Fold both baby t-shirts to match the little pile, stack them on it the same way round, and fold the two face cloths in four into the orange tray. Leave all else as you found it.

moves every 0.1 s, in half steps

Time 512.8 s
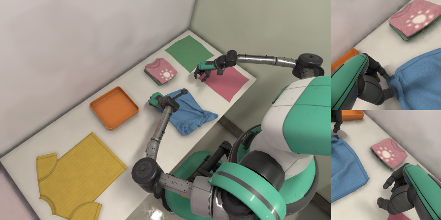C562 R566723418496599487410502544012t515528625i515566625m506543575r490540566l478539559e671656395 L510734382508599507563500423010t515471624i516435626m507457574r490460566l478461559e498673278

R439494471507476496500e449522521
R439488474506480500500e452516518
R442486477504482501500e456512516
R452486481503486503500e463508512
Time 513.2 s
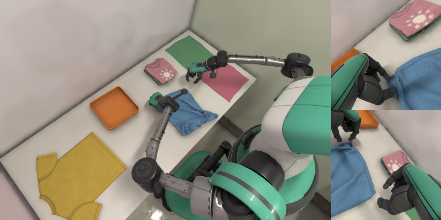C562 R554721412499600491405502530012t515528625i515566625m506543575r490540566l478539559e661660399 L510735382508599507563500423010t515471624i516435626m507457574r490460566l478461559e498673278

R462488485501490504500e472506509
R474490492500494503500e483502506
R489498495
hold
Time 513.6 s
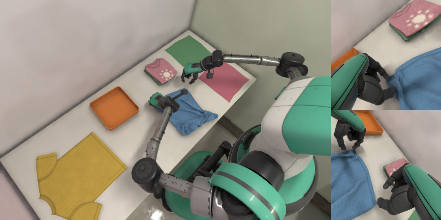C562 R548719410498600491403500525012t515528625i515566625m506543575r490540566l478539559e656660400 L510735382508599507563500423010t515471624i516435626m507457574r490460566l478461559e498674278

hold
R500500500501500501500
R500506500 L499498499500498500500
R500514500 L497500500500496500500
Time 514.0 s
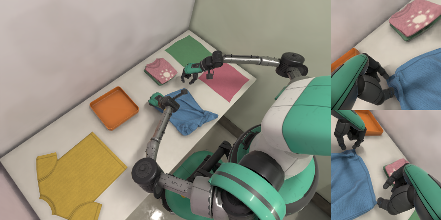C562 R548720410498600492403500525012t515528625i515566625m506543575r490540566l478539559e657661400 L510734382508599507564500423010t515471624i516435626m507457574r490460566l478461559e498674278

R500522500 L497500500499492501500
R500528500 L497502500499490501500
R500534500 L497504500499490501500
R500538503 L497506500499488501500
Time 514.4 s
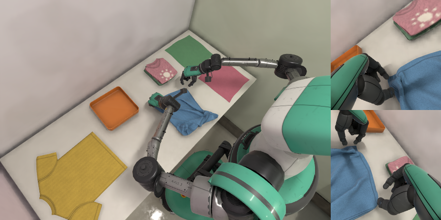C562 R548727410498600492403500525012t515528625i515566625m506543575r490540566l478539559e656663400 L509735382507600506569500428010t515471624i516435626m507457574r490460566l478461559e499674279

R501540501 L497506500499488501500
R500540500 L497508500500488500500
R500540500 L500510500500490500500
R500538500 L500514500
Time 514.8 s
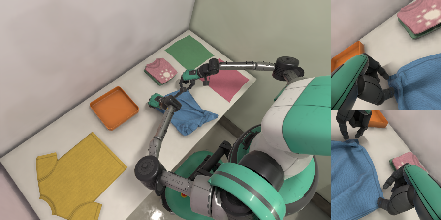C562 R548735411498600491403500525012t515528625i515566625m506543575r490540566l478539559e654666399 L509737382506600506574500433010t515471624i516435626m507457574r490460566l478461559e500676280

R500536500 L500518500
R500532500 L500522500
R500526500 L501520499
R501518501 L501516499
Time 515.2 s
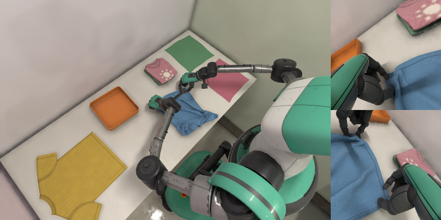C562 R548741410498600491403500525012t515528625i515566625m506543575r490540566l478539559e653668398 L509741382506600506574500433010t515471624i516435626m507457574r490460566l478461559e501677280

R500510500 L500508500501498501500
hold
hold
R501500499
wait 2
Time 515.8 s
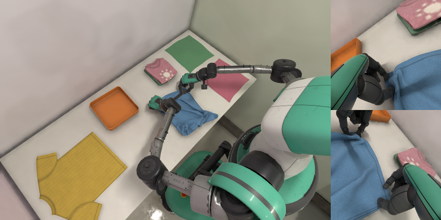C562 R548742410497600492403500525012t515528625i515566625m506543575r490540566l478539559e653669398 L509742382506600507575500434010t515471624i516435626m507457574r490460566l478461559e502678281

hold
R500500500 L499500499
R500504500 L500504500
R499506499 L500506500
R500508497 L501506499
R500506500 L501506499
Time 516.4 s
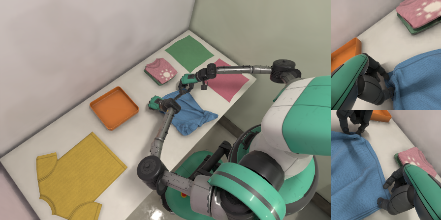C562 R548743410497600491403500525012t515528625i515566625m506543575r490540566l478539559e653669398 L509743382506600507575500434010t515471624i516435626m507457574r490460566l478461559e502678280

R500508500 L500508500i499499500
R500508500
R501508499
R500510500
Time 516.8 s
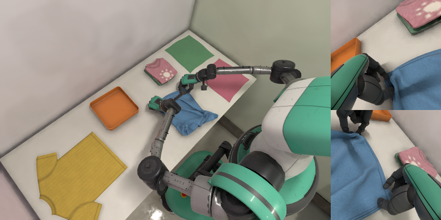C562 R547744410497600492403499525012t515528625i515565625m506543575r490540566l478539559e652670398 L509743382505600507575501434010t515472624i515435625m507457574r490460566l478461559e502678281

L500508500
R501508499
hold
Li500498500
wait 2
Rt501500500
Li499498500
Rt500506500i500495500 Lt500496500i500503500
Rt500505500
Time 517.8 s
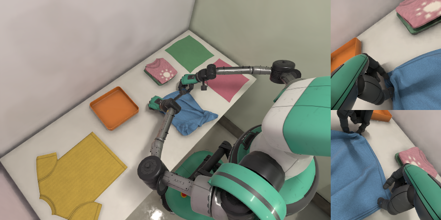C562 R548744410497600492403499525009t515530624i515564626m506543575r490540566l478539559e652670398 L509743382505600507575501434009t515470624i515436625m507457574r490460566l478461559e502678281

Rt500505500 Lt500496500
R501508501t500505500i501494500 Lt500496500i500504500
Lt500496500
Rt500505500i501494500 Lt500496500i501504500
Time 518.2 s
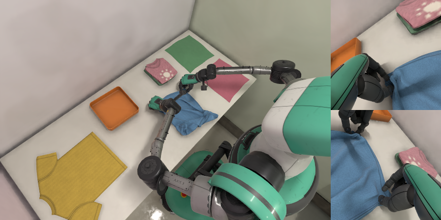C562 R547744410497600492403499525001t515535625i516558626m506543575r490540566l478539559e652670398 L509743382505600507575501434003t515466624i516440625m507457574r490460566l478461559e502678281

R501508501501500499500t500505500i501494500 Lt500496500i501504500
Rt500505500i501494500 Lt500496500i501504500
Rt500506500i501494499 Lt500496500i500504500
Rt500506499i501493498 Lt500495500i500505500
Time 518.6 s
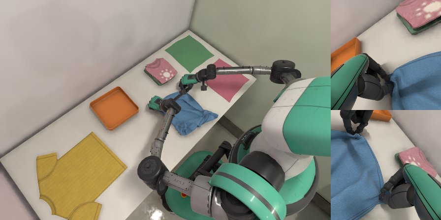C562 R547744410497600492403499525000t515539625i517552626m506543575r490540566l478539559e652670398 L509743382505600507575501434000t515463625i516443626m507457574r490460566l478461559e502678281

Rt500507499i501494498 Lt500495500i500505500
Rt500507499i500496499 Lt500495500i501506500
Lt500493500i501507499
Rt500506499 L500508500i501508498
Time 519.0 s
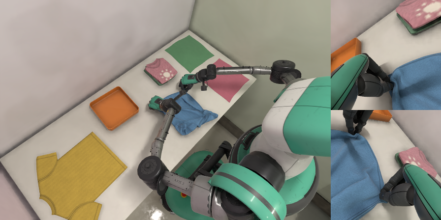C562 R548744410497600492403499525000t515541625i517551626m506543575r490540566l478539559e652670398 L509743382505600507575501434000t515461626i516446626m506457574r490460566l478461559e502678281

Rt501513495i502488496m500500498r500500499l501500499 Lt501490497i502510497
Rt503525489i505477489m500500497r500500497l501500497 L499508499t502477491i504524490m500500497r500500498l501500498
R501506501t504533483i506469483m500500497 Lt504465484i507534482r500500497
Rm500500497r500500497 Lt504463482i507536480m500500497l501500497
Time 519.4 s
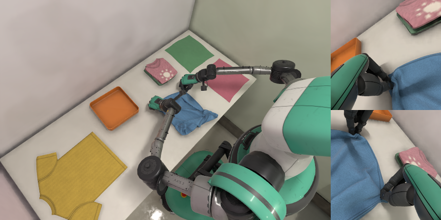C562 R548744410498600492403500525000t513543625i517551625m506543572r490540563l479539557e652670398 L509743382506600507575501434000t515459626i517447626m507457571r490460564l479461558e502678281

R501508501m500500497r500500497l501500498 Lm500500497r500500497
Ri506469483m500500497l501501498 Lt504464483m500500497r500500497l501500498
R501508501500500500500m500500497r500500497l501501498 Lm500500497l500500498
Rm500500497r500500497l500500498 L499508499i507534481m500500497r500500497l500500498
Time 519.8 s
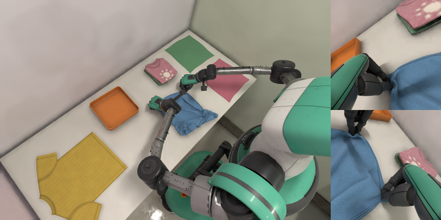C562 R548744410497600492403499525000t512544624i517551625m506543568r490540560l479540555e652670398 L509743382505600507575501434000t514460626i516448626m507456568r490460561l479460555e502678281

Rm500500497l500500498 Lm500500497l500500498
Rm500500497r500501497l500500498 Lm500500497r500499497l500499498
Rm500500497l500501498 Lm500500497l500499498
Rm500501498 L500510500m500499498r500499498l500499498
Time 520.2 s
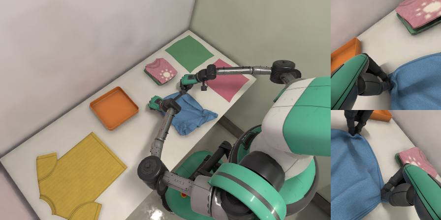C562 R548744410497600492403499525000t512544624i517551625m506543564r491541557l479541552e652670398 L509743382505600507575501434000t514460626i517448626m507456564r490459558l479459552e502678281

Rr499501499 Lm500499498r500499498
Rm500501499l500501499 L499508499l500499499
Rm500501499r499501499 Lm500499499r499499499
Rr500501499 Lr499498499
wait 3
Rr500501500
hold
hold
R500502503 L500504500
R500496503 L499500499497500500500
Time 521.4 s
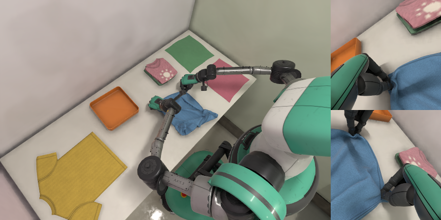C562 R548744410497600492403499525000t512544624i517551625m506545563r490543556l478542551e652670398 L509743382506600507575501434000t514460626i517447626m507455563r490457556l478458551e502678281

R500486503 L499492499
R501478501 L501484499
R501472501499500499500 L503476497
R501470501 L503472497
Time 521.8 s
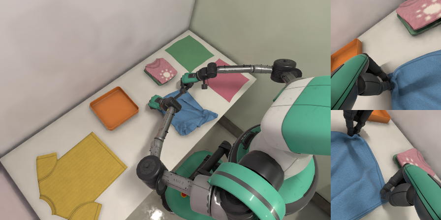C562 R548740410498600492403500525000t511544624i517550625m506545563r490543556l478542551e653668398 L509740382506600506575500434000t514460626i517448626m507455563r490457556l478458551e502678280

R501468504499500501500 L500472497500502500500
R503470503500502503500 L503472497500506500500
R503470503500504503500t505511496i502489496 L503472494503508500500
R504470504500504503500m500499502r500499502l500499502 L504472493504510501500
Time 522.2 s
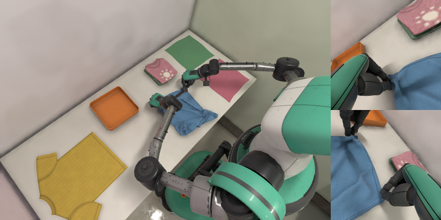C562 R548734411497600492404499526000t512544624i517551625m506545563r490543556l478542551e655666399 L509734381506600507573501431000t514460626i517448626m507455563r490457556l478458551e500676279

R504470507499504504500t504510496i502489496m500500501r500499501l500500501 L504472493504510501500
R507472507499504504500t502507497i500494498m500501499r499501498l500501499 L506472494503510500500
R507474507t501504498i499498499m500501500r500500499l501500500 L504472493503510500500e487484488
R507476507500502503500t501502499i499500500m500499504r500499503l501499503 L504476493501508501500e488484489
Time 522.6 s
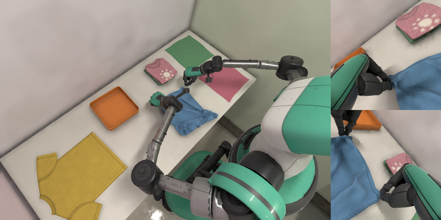C562 R549728413494599491404497529000t513541625i518551625m506545563r490543556l478542551e658663399 L510729380505599509568503426000t514460626i517448626m507455563r490457556l478458551e497674276

R506480506500502503500m500498506r500498506l501498505 L504480493501506501500e491488492
R504486504500502503500t501503499i500501500m500499507r500498506l500498505 L506486494501506501500
Rt502506498i501497499m500500504r500499503
Rm500500501l500500501
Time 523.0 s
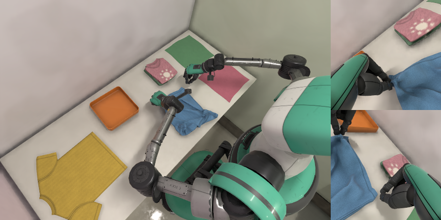C562 R550725414492599491405495530000t513540624i518550625m506544570r490540562l478539557e660662399 L511726379504599510565505424000t514460626i517448626m507455563r490457556l478458551e496672274

Rt501503499i500501500
Rm500500501r500500501l501500501
Rm500500502r500500502
Rt501503499m500500503
Rt501503499l500500501
Rr500500501l500500501
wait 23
Rt501503499
hold
hold
Ri500502500
hold
hold
Rm500500499
Rr500500499
Rl500500499
hold
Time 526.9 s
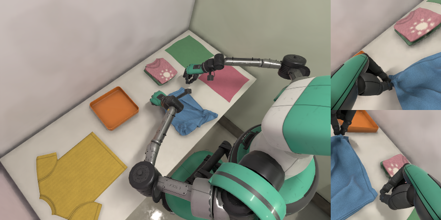C562 R550725414492599491405495530000t513539624i518550625m506544572r490540564l478539558e660662399 L511726379505599510565504424000t514460626i517448626m507455563r490457556l478458551e496672274

hold
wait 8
R499502496500502500500t501502499i500503501
R497506492500504497500t501495500i499511502m500500501r500500501l500500501
R493512487500504497500t501486500i499519502m500500502r500500502
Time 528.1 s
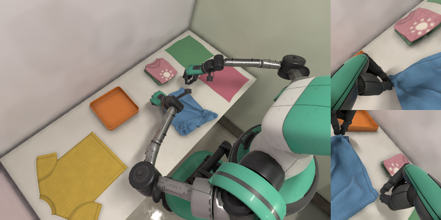C562 R550726413493599491405496531000t514537624i518554626m506544572r490540564l478539558e659662399 L511726379505599510565504424000t514460626i517448626m507455563r490457556l478458551e496672274

R491516486500504497500t500483500i498517500l500500502
R491520483501506496500t500487500i498514499
R491522483500508494500t500494500i498507499
R491522486500508494500t501499500i499503499
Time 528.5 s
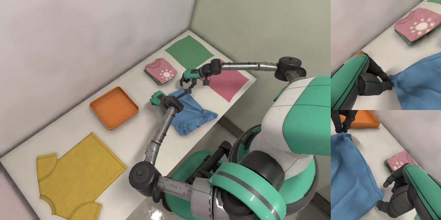C562 R548730409495600492407499536020t514522624i515571626m506544574r490540566l478539560e657665398 L511726379505599510565504424000t514460626i517448626m507455563r490457556l478458551e496672274

R496524490499506496500
R496526493500504497500
R500528497t500501500
R499526499
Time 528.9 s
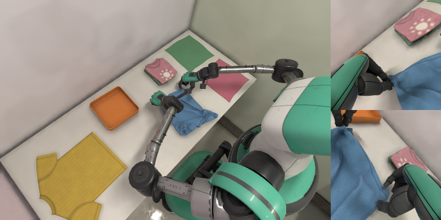C562 R547736408497600492408500538019t515523624i515571625m506544574r490540566l478539560e655668398 L511726379505599510565504424000t514460626i517448626m507455563r490457556l478458551e496672274

R499526499
R499526499
R501524499
R500520500
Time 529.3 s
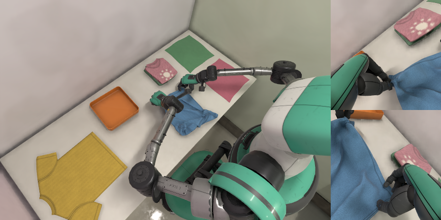C562 R547741408497600492408500538019t515523624i515571625m506544574r490540566l478539560e654670397 L511726379505599510565504424000t514460626i517448626m507455563r490457556l478458551e496672274

R500514500
R500508500t500501500
R500502500
hold
hold
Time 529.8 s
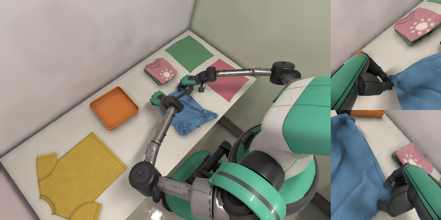C562 R547743408497600492408500538018t515524624i515571625m506544574r490540566l478539560e653671397 L511726379505599510565504424000t514460626i517448626m507455563r490457556l478458551e496672274

Ri499499500
R500502500
R500506500i500499500
R501508499i500499500
R501506499
